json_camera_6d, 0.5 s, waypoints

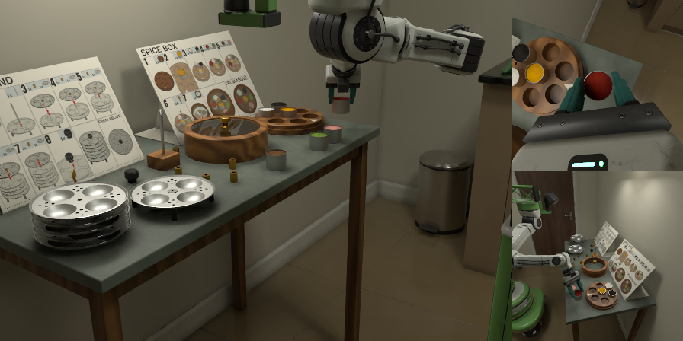R 253 -217 1817, 7 53 85, 100 1 -9, 50. Base. Camera 546, -2 -94 -35
{"arm": {"position": [0.253, -0.217, 1.817], "rotation": [0.056, -0.850, 0.524, 0.996, 0.013, -0.085], "gripper": 0.050}, "base": [0.000, 0.000, 0.000]}

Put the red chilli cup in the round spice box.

{"arm": {"position": [0.083, -0.236, 1.828], "rotation": [-0.024, -0.851, 0.525, 1.000, -0.022, 0.011], "gripper": 0.040}, "base": [0.000, 0.000, 0.000]}
